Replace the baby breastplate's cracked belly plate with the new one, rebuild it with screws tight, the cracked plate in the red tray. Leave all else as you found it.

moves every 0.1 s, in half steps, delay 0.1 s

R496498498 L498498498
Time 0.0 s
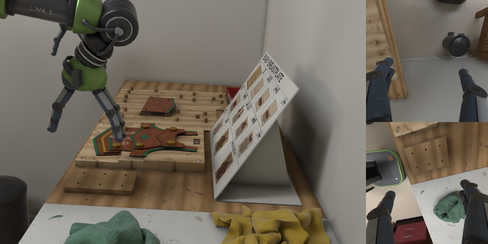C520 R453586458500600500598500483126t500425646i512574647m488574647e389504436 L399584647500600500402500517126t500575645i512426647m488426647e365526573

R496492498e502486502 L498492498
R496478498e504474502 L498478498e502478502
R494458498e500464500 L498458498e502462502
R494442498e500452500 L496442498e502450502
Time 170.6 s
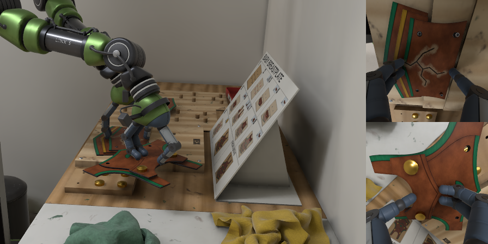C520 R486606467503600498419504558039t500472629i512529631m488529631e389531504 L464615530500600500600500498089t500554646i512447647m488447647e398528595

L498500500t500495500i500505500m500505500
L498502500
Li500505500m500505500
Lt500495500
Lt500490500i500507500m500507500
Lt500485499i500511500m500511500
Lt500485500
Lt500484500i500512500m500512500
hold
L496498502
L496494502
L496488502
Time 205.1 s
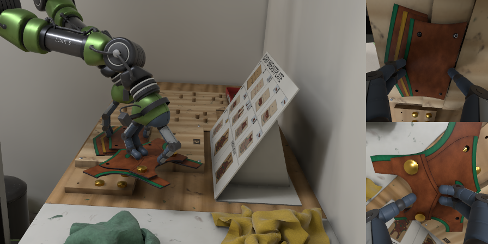C520 R486606467503600498419504558039t500472629i512529631m488528631e389531504 L464614530499600500600501498084t500551645i512450647m488449646e398528595

L498502502
L498502502
L498502502
L498502502
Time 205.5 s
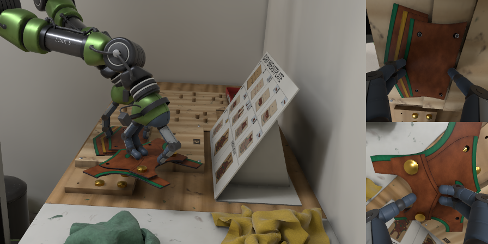C520 R486606467503600498419504558039t500472629i512529631m488528631e389531504 L464615530499600500600501498084t500551645i512450647m488449646e398528595

hold
L498502502
L498504502
hold
L498498502
Ri500491497
hold
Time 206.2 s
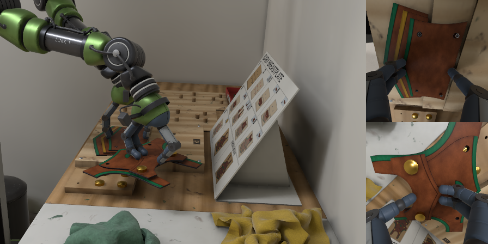C520 R486606467503600498419504558039t500472629i512529631m488528631e389531504 L465615530499600500600501498084t500551645i512450647m488449646e398528595

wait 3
Lt500490500i500507500m500509500
Lt500498500i500502500m500502500
Lt500501500i500499500m500499500
Lt500503500i500497500m500497500
hold
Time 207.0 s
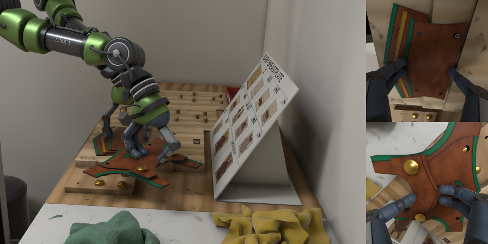C520 R486606467503600498419504558039t500472629i512529631m488528631e389531504 L465615530499600500600501498087t500553645i512449647m488448647e398528595

Lt500502500i500498500m500499500
hold
Lt500501500
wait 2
L498486502
L498470502
L499442510
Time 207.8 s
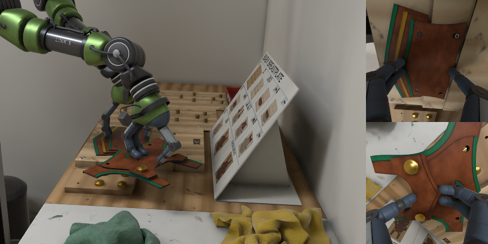C520 R486606467503600498419504558039t500472629i512529631m488528631e389531504 L465613530499600499600501498089t500554645i512448647m488447647e397528596

L500424526
L502426570
R498496506 L505444616t500499500
R499498524500494500500 L505464654
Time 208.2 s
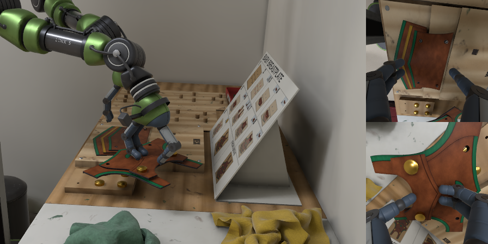C520 R486606467503600498419504558039t500472629i512529631m488528631e389531504 L465601542499600499600501498089t500554645i512448647m488447647e392530604

R501498550500486500500 L506472670
R505500580500478500500 L506476674
R506500602500472500500 L508476672
R507500616500468500500 L508478672
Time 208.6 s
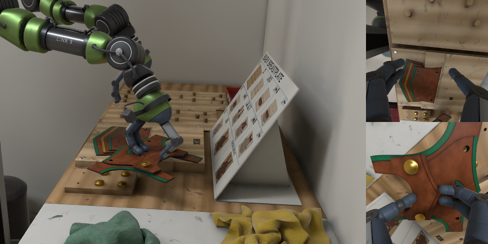C520 R487606478503600498413504550039t500472629i512529631m488528631e387531504 L467597567499600499600501498089t500553645i512448647m488447646e379531617

R507502622500466500500 L508478670
R507502622500466500500 L505478658
R509502624500466500500 L504480642
R507502624500466500500 L505484612
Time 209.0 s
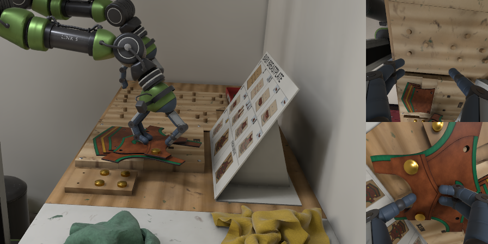C520 R488607498503600497405504532039t500472629i512529631m488528631e386531503 L468594594499600499600501498089t500553645i512448647m488447647e368530618

R509500624500466500500 L503490582
R509500624502466500500 L501494546
R509502620502468500500
R506510606502472500500 L498498506
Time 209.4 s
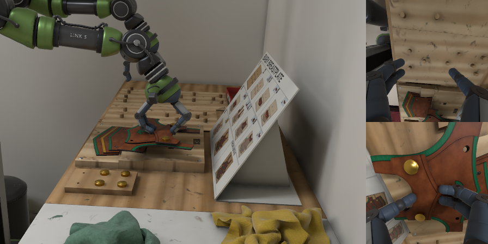C520 R490608518504600498401504513039t500472629i512529631m488528631e389531503 L469593605499600499600501498089t500553645i512448647m488447647e366529616

R505516586502476500500
R501526554
R500530528502492500500
R498524508
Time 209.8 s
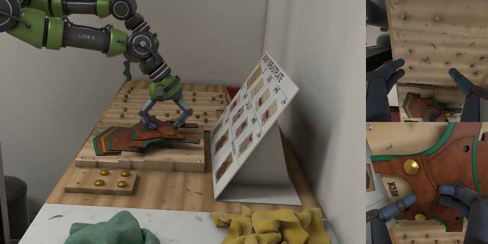C520 R491612530504600499400504502039t500472629i512529631m488528631e393531504 L469593605499600499600501498089t500553645i512448647m488447646e366529616

hold
hold
hold
hold
R498500498
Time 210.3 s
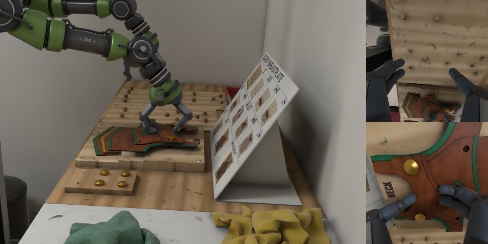C520 R491613530504600499400504502039t500472629i512529631m488528631e394531505 L469593605499600499600501498089t500553645i512448647m488447646e366529616

R498504498
R498506496
R500506498
hold
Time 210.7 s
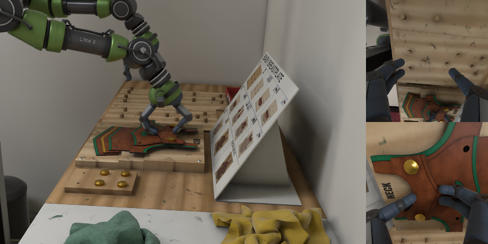C520 R491614530504600499400504502039t500472629i512529631m488528631e394531505 L469593605499600499600501498089t500553645i512448647m488447646e366529616

R498502500498500500500
R498502500
hold
R498502500
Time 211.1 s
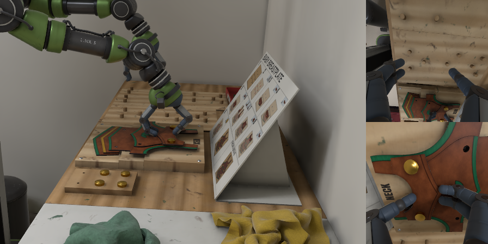C520 R491615530504600498400504502039t500472629i512529631m488528631e394531505 L469593605499600499600501498089t500553645i512448647m488447646e366529616

hold
R498502498
hold
R500502500
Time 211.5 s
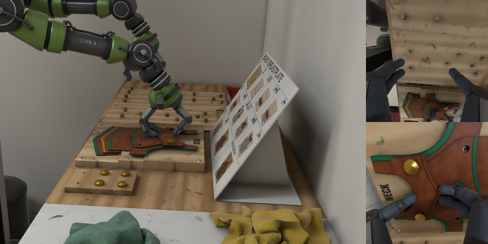C520 R491616529504600498400504502039t500472629i512529631m488528631e394531505 L469593605499600499600501498089t500553645i512448647m488447646e366529616

hold
R500502500
hold
hold
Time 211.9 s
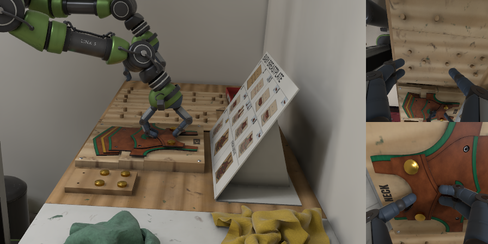C520 R491616530504600498400504502039t500472629i512529631m488528631e395531505 L469593605499600499600501498089t500553645i512448647m488447646e366529616

R500500500
hold
hold
R498498500
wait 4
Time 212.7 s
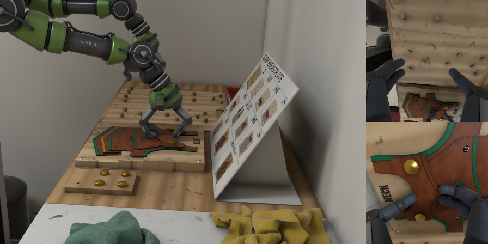C520 R491616530504600498400504502039t500472629i512529631m488528631e395531505 L469593605499600499600501498089t500553645i512448647m488447646e366530616

hold
Rt500505498i500495498m500496498
Rt500501500i500499500m500499500
Rt500498500i500502500m500502500
Rt500497500i500503500m500503500
Rt500496500i500503500m500503500
hold
Rt500498500
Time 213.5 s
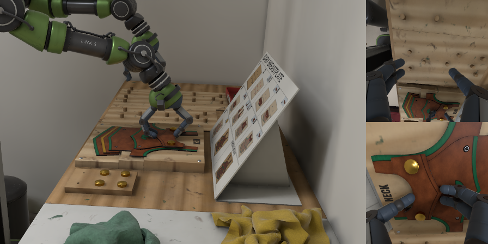C520 R491616530504600498400504502047t500468629i512532631m488531631e395531505 L469593605499600499600501498089t500553645i512448647m488447647e366529616

hold
Ri500500499
hold
R498488498502504500500
R496468494504510504500
R484458471504520506500
R464466436502530506500
